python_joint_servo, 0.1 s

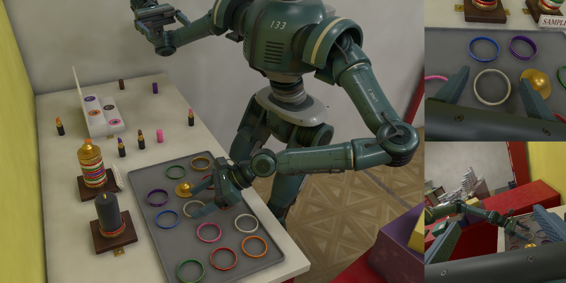R joints 43 47 -15 122 -62 56 -23, 398 -97 382, 15 99 -7, 99 -15 -8, 110. L joints 46 63 -69 109 -138 26 30, 531 218 36, 69 -43 -58, -52 -85 1, 75. Torso joints 416. Base. Camera 890 762 703, -49 -65 -59, -80 60 0
right.servo_j([0.758, 0.827, -0.268, 2.126, -1.084, 0.985, -0.395])
right.gripper.move(0.110)
left.servo_j([0.799, 1.108, -1.207, 1.900, -2.410, 0.455, 0.519])
left.gripper.move(0.075)
torso.move(0.416)
base.move(0.000, 0.000, 0.000)

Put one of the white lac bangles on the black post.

left.servo_j([0.773, 1.093, -1.203, 1.878, -2.437, 0.438, 0.524])
